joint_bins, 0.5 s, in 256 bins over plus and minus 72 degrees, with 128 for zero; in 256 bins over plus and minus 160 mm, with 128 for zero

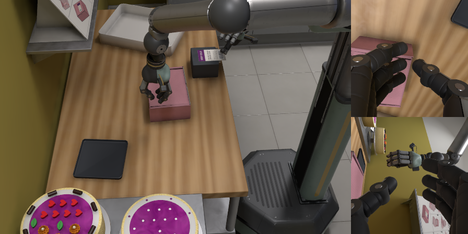R joints 3 64 -77 107 37 45 28, 332 -131 1026, 48 86 18, -25 -7 97, 32, tips 0 -26 145, 23 24 147, 0 24 147, -23 24 147. L joints 100 19 -126 82 -54 12 -14, 604 121 1013, 6 -6 -100, 98 18 5, 6, tips 0 13 145, 23 -12 147, 0 -11 147, -23 -11 146. Torso joints 899. Base. Camera 569 1154 1992, -2 -69 -73, -100 5 -2

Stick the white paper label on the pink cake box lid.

94 120 129 141 170 88 132 66 128 128 128 128 128 128 128 128 128 128 128 128 129 127 127 135 127 116 124 13 128 128 128 128 128 128 128 128 128 128 128 128 129 128 128 128
